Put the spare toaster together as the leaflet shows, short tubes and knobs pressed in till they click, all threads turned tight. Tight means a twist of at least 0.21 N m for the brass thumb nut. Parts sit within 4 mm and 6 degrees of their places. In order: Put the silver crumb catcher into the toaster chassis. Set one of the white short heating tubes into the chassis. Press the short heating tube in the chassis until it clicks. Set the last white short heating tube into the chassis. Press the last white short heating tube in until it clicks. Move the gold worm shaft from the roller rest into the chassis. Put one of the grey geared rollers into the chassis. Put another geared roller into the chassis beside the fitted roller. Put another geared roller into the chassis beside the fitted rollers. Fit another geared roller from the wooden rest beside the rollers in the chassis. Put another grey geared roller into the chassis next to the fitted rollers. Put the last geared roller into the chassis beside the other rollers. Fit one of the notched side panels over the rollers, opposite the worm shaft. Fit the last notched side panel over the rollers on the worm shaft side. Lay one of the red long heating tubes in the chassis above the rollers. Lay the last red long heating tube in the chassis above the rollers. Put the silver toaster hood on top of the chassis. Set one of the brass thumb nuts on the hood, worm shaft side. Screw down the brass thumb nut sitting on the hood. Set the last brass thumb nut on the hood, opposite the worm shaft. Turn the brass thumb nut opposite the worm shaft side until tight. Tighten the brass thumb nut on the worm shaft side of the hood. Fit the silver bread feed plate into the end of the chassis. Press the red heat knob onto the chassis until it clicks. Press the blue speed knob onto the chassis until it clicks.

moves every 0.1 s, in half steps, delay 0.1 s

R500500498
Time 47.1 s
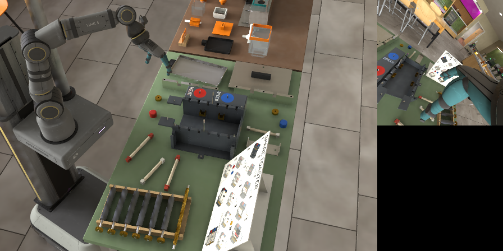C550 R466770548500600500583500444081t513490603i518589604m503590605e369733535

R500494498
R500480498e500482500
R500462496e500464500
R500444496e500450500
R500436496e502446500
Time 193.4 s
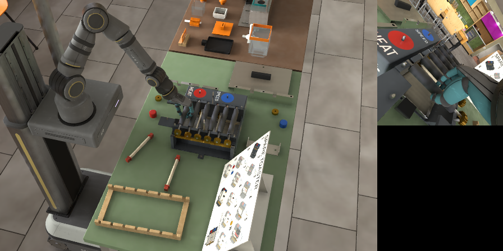C550 R487839551499600495597500475017t512524604i517553605m503553605e414730568

hold
hold
hold
hold
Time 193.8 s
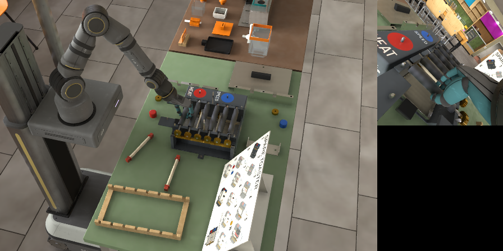C550 R487839551500600499597499475016t512523604i517553605m503552605e416729561

R500500498500500500500
hold
hold
hold
R500498498
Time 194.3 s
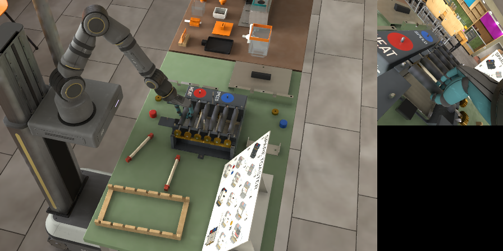C550 R487839551501600499597499475016t512523604i517553605m503553605e416728561

hold
hold
hold
R500500498t501514496i500493498
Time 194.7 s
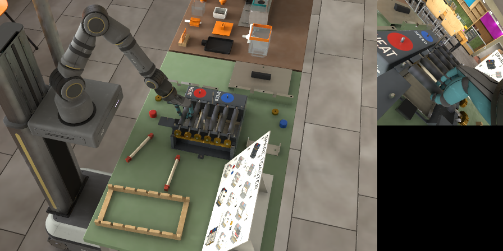C550 R487839551500600499597499475017t512523604i517553605m503553605e416728561

Rt500506499i500497499m500497499
Rt500499500i500501500m500501500
Rt500499500
Rt500499500i500502500m500502500
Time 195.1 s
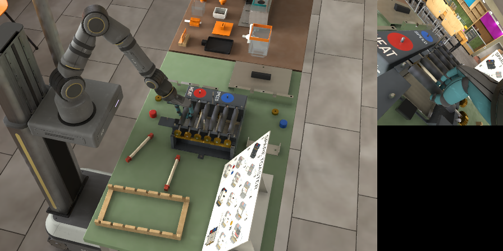C550 R487839551501600499597499475019t512522605i517554605m503553605e416728561

Rt500498500i500502500m500503500
Rt500496500i500504500m500505500
Ri500503500m500506500
Rt500498500m500506500
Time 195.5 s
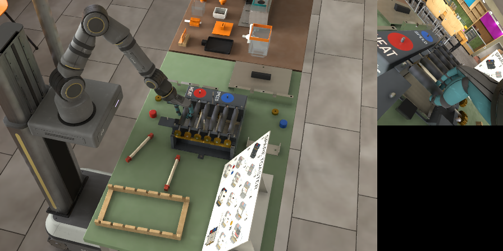C550 R487839551501600499597499475024t512519604i517557605m503554605e416728561

Rm500507501
Rm500507501
R504486500502498502500m500507502
R506468502502496502500t500502500i500498500m500506502
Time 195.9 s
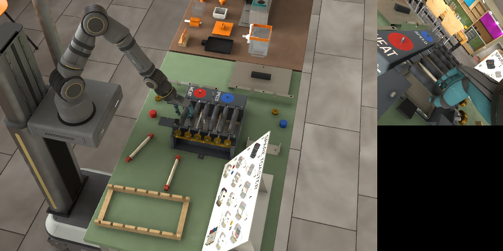C550 R487839551500600499597499475027t512518604i517558605m503557604e415728561

R518454520500484502500
R527452545500468500500i500499500m500501500
R545466579500446500500i500501500m500498500
R562480609500426502500
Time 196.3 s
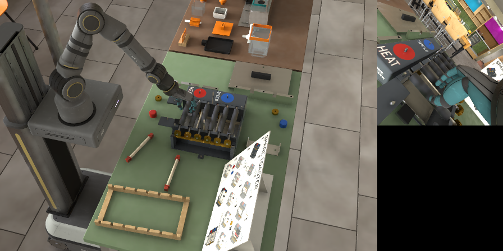C550 R490832556500600499599500485026t512520604i517557605m503561606e412726561

R568490633502408502500t501500500m500498500
R561494647502396500500
R539492647504390500500
R515490640506386498500i501501500
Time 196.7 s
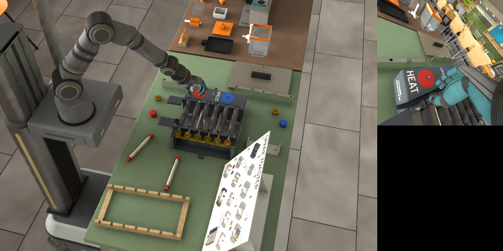C550 R499832577498600497593502536026t513520605i517558605m503559606e421729552

R486494630506386498500
R462502619506388498500e557560453
R452526599504402500500
R455552577504420500500
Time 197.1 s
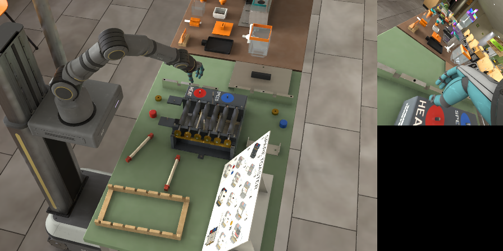C550 R496833600500600498548502588026t513520604i518559605m503559606e434740540

R469568549502448500500
R482570526502470500500
R492552510
R496530502
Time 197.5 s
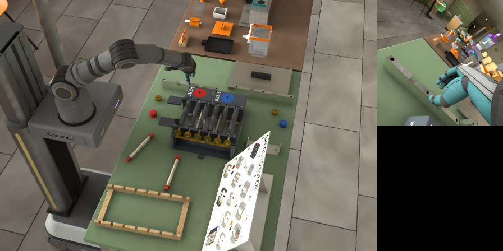C550 R492843607500600499526501597026t513520604i518559605m503559606e440750540

hold
hold
hold
R500516498502502500500
R500532498
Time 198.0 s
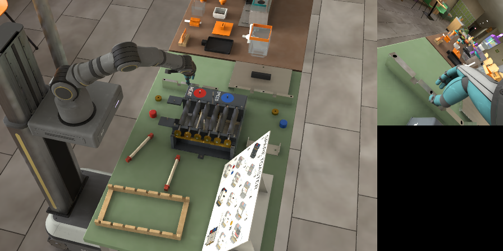C550 R492845607500600499526501597026t513520604i518559605m503559606e441751540

R502544496502502500500
R502544498
R500532498
hold
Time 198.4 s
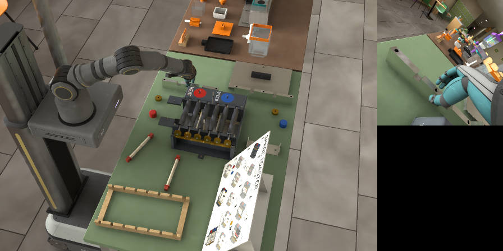C550 R492851607500600500527500596026t513520604i518559605m503559606e443755539

hold
Rt500503500i500498500m500496499
Rt500505500i500496500m500494499
hold
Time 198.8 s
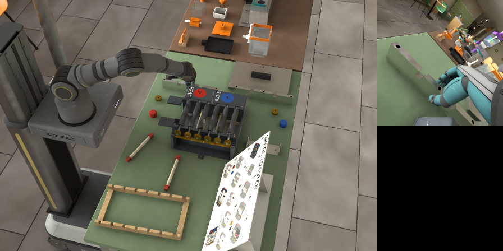C550 R492853607500600500527500596024t513521604i518558605m503557605e443757539

Rt500504500i500496500m500495500
Rt500504500i500496500m500496500
Rt500504500i500496500m500496500
Rt500504500i500496500m500501500
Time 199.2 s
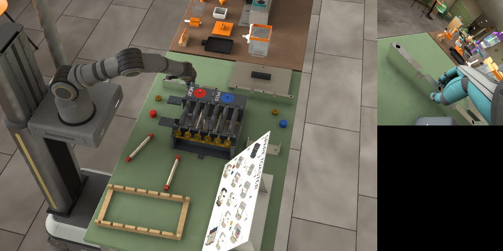C550 R492853607500600500527500596013t513526605i518553605m503552605e443757539

Rt499500500i500496500
Rt500502500i499500500m500499500
Rt500506498i499497499m500497499
Rt501511497i499495498m500495499
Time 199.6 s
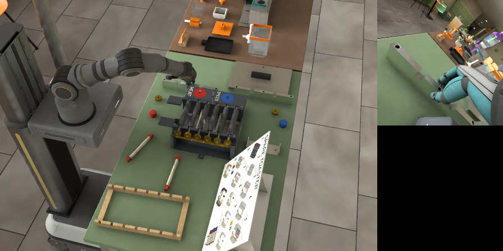C550 R492853607500600500527500596012t513527605i518551605m503552605e443757539

Rt501513495i500492497m500495498
Rt501511496
Rt501512496m500495498
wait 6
R498480500
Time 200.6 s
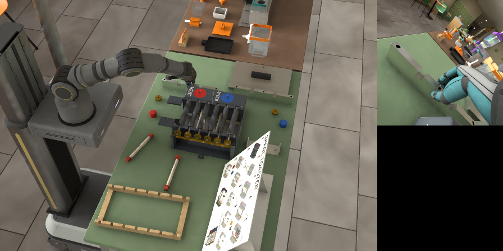C550 R492853607500600500527500596009t513529604i518550605m503551605e443757539

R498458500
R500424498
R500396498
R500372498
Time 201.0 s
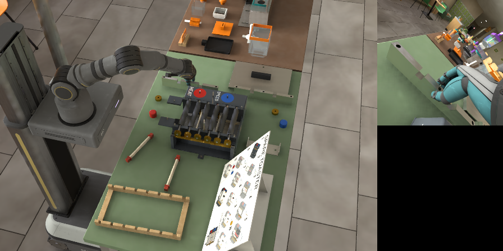C550 R492848607500600500527500596009t513529604i518550605m503551605e442753539

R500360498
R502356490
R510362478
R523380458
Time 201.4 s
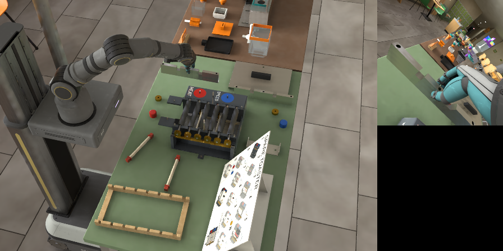C550 R493827607500600500527500596009t513529604i518550605m503551605e434741539

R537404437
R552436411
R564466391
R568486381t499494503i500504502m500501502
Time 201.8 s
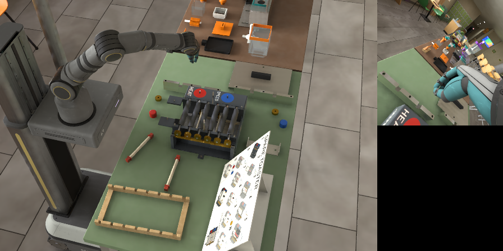C550 R498810598500600500527500596000t513537602i518546603m503547603e429736536

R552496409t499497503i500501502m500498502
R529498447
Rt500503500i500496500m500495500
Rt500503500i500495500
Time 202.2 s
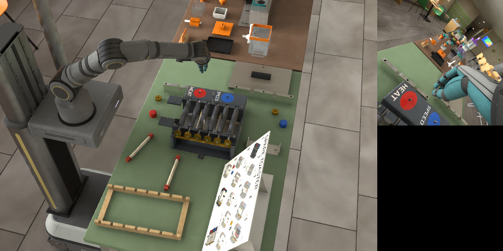C550 R507808583500600500527500596000t512534604i518548605m503546605e432739530

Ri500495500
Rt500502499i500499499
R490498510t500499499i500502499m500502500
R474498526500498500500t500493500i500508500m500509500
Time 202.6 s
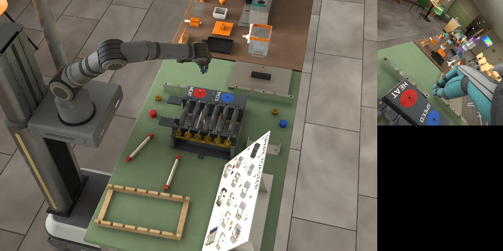C550 R507808582500600500527500596000t512535605i518544605m503543605e432739530

R449500551500496500500t500486500i500513500m500514500
R427506575500496500500t500486500i500512500m500514500
R416524586500494500500
R418548585
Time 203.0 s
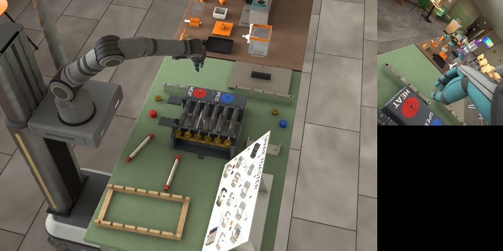C550 R500808589500600500525500597018t512525604i518555605m503555605e429736532

R435584567500496500500
R455616545
R474636524
R488642510
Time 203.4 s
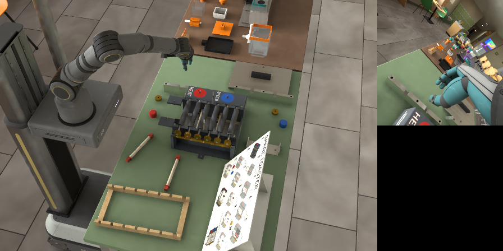C550 R489820601500600500523500597026t512520604i518559605m503559605e430736535

R494624502
R498594498
R498558498
hold
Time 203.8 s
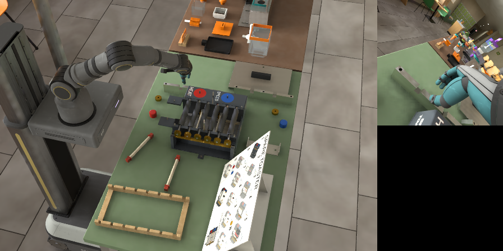C550 R488841603500600500523500597026t512520604i518559605m503559605e438746535

hold
R500502498
hold
hold
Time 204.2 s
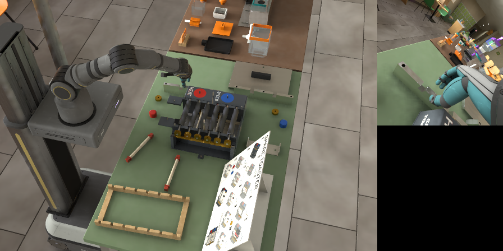C550 R488845603500600500523500597026t512520604i518559605m503559605e439749535

R500516500
R500532500500498500500
R500546500
R502546498
R500532498
